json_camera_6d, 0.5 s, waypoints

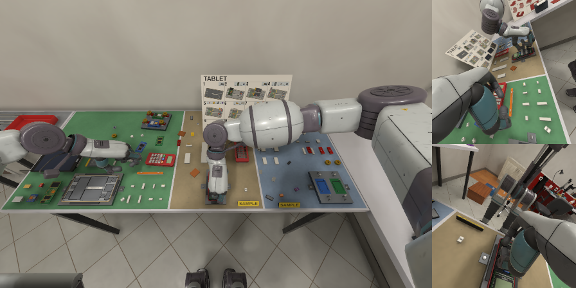R 15 190 652, 0 60 80, -9 79 -60, 0, tips 25 41 134, 27 68 136, 9 55 81. L -343 90 624, 0 60 80, -90 36 -27, 12, tips 24 -35 133, 26 -81 135, 9 -54 92. Base. Head 0 53. Camera 665, 0 -60 -80
{"right": {"position": [0.015, 0.190, 0.652], "rotation": [0.996, 0.074, -0.055, -0.092, 0.795, -0.600], "gripper": 0.000, "thumb": [0.025, 0.041, 0.134], "index": [0.027, 0.068, 0.136], "middle": [0.009, 0.055, 0.081]}, "left": {"position": [-0.343, 0.090, 0.624], "rotation": [0.444, 0.714, -0.540, -0.896, 0.356, -0.266], "gripper": 0.012, "thumb": [0.024, -0.035, 0.133], "index": [0.026, -0.081, 0.135], "middle": [0.009, -0.054, 0.092]}, "base": [0.000, 0.000, 0.000], "head": [0.001, 0.921]}

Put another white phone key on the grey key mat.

{"right": {"position": [0.100, 0.129, 0.670], "rotation": [0.824, 0.454, -0.338, -0.566, 0.659, -0.495], "gripper": 0.019, "thumb": [0.025, 0.029, 0.134], "index": [0.025, 0.084, 0.136], "middle": [0.009, 0.054, 0.093]}, "left": {"position": [-0.342, 0.090, 0.624], "rotation": [0.444, 0.715, -0.540, -0.896, 0.356, -0.266], "gripper": 0.012, "thumb": [0.024, -0.035, 0.133], "index": [0.025, -0.081, 0.135], "middle": [0.009, -0.054, 0.092]}, "base": [0.000, 0.000, 0.000], "head": [0.001, 0.921]}
